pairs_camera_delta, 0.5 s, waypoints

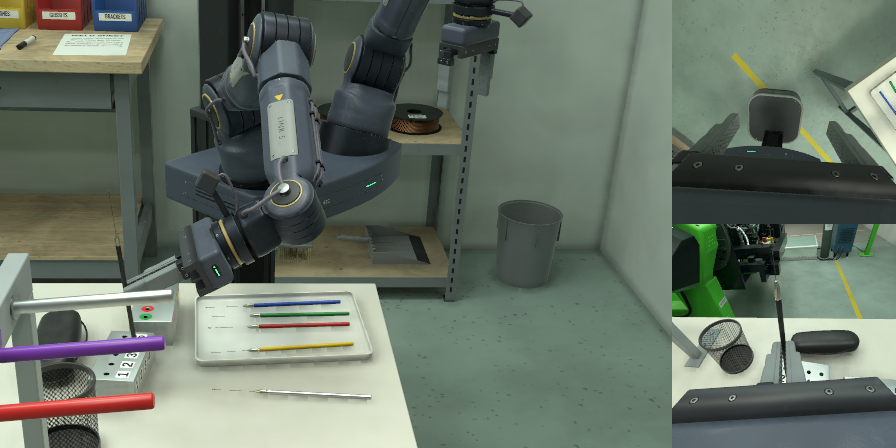R -253 82 1127, -90 44 -4, -23 -39 89, 5. L 217 -219 1514, -4 91 40, -65 28 -71, 110. Camera 680, 4 -92 -40

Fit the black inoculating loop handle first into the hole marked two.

R: position x=-23 y=+27 z=+1 rotation rx=-1.0 ry=-2.5 rz=+4.4 grip=-5 | L: position x=+0 y=+0 z=+0 rotation rx=-0.1 ry=+0.0 rz=+0.0
